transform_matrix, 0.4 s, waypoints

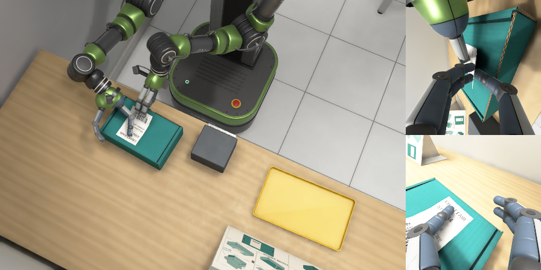R 705 -107 93, 74 53 -41, 64 -75 17, 72, tips 0 -44 145, 12 44 147, -12 45 147. L 598 -65 101, 83 -6 -56, -56 4 -83, 0, tips 0 8 145, 12 -5 146, -12 -5 147. Base. Camera 1026 327 1489, -30 -12 -95, -43 90 2
right matrix: 0.215 0.636 0.741 0.705 0.388 -0.752 0.533 -0.107 0.896 0.172 -0.409 0.093; gripper: 0.072; thumb: 0.000 -0.044 0.145; index: 0.012 0.044 0.147; middle: -0.012 0.045 0.147
left matrix: -0.067 -0.556 0.828 0.598 -0.998 0.037 -0.055 -0.065 0.000 -0.830 -0.557 0.101; gripper: 0.000; thumb: 0.000 0.008 0.145; index: 0.012 -0.005 0.146; middle: -0.012 -0.005 0.147
base: 0.000 0.000 0.000

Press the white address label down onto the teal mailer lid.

right matrix: 0.217 0.636 0.741 0.705 0.409 -0.748 0.522 -0.107 0.886 0.190 -0.422 0.085; gripper: 0.077; thumb: 0.000 -0.049 0.145; index: 0.012 0.045 0.147
left matrix: -0.067 -0.557 0.828 0.599 -0.998 0.037 -0.055 -0.065 0.000 -0.830 -0.558 0.101; gripper: 0.007; thumb: 0.000 0.015 0.145; index: 0.012 -0.012 0.146; middle: -0.012 -0.012 0.147
